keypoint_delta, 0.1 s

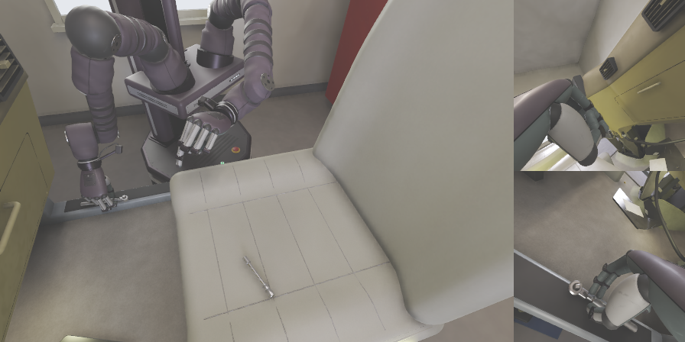R -483 769 544, -4 99 16, 23 17 -96, 14, tips 15 27 139, 23 55 140, 6 56 141, -9 32 70, -22 32 62. L -154 424 408, -45 57 -68, 17 81 56, 0, tips 22 -47 90, 16 -43 141, 6 -35 80, -9 -32 71, -22 -32 63. Camera 820, 3 74 67, 100 -4 0

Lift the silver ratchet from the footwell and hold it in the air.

R500500500502502492498499507t500503500i500495500m500495500r500500500l500500499 L500500500t500500500i500500500m500500501r500500500l500500500
